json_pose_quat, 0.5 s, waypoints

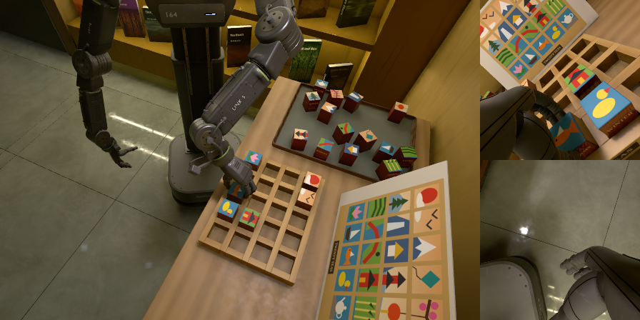R 180 -332 549, -40 68 -61, 43 -45 -78, 81, tips 13 -10 103, 18 89 104, 3 90 105, -11 90 102, -24 88 86. L 603 91 918, 0 0 -100, -50 -86 0, 40, tips 13 -12 104, 20 -65 106, 5 -65 105, -9 -36 47, -19 -35 43. Base. Camera 992 21 1608, -58 10 -81, 12 99 4
{"right": {"position": [0.180, -0.332, 0.549], "rotation": [0.433, -0.847, -0.295, 0.086], "gripper": 0.081, "thumb": [0.013, -0.010, 0.103], "index": [0.018, 0.089, 0.104], "middle": [0.003, 0.090, 0.105], "ring": [-0.011, 0.090, 0.102], "little": [-0.024, 0.088, 0.086]}, "left": {"position": [0.603, 0.091, 0.918], "rotation": [0.001, 0.965, -0.261, -0.002], "gripper": 0.040, "thumb": [0.013, -0.012, 0.104], "index": [0.020, -0.065, 0.106], "middle": [0.005, -0.065, 0.105], "ring": [-0.009, -0.036, 0.047], "little": [-0.019, -0.035, 0.043]}, "base": [0.000, 0.000, 0.000]}

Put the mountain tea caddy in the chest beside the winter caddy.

{"left": {"position": [0.600, 0.095, 0.949], "rotation": [0.000, 0.963, -0.270, -0.002], "gripper": 0.051, "thumb": [0.013, -0.006, 0.105], "index": [0.020, -0.072, 0.106], "middle": [0.005, -0.072, 0.106], "ring": [-0.009, -0.035, 0.048], "little": [-0.019, -0.034, 0.044]}}
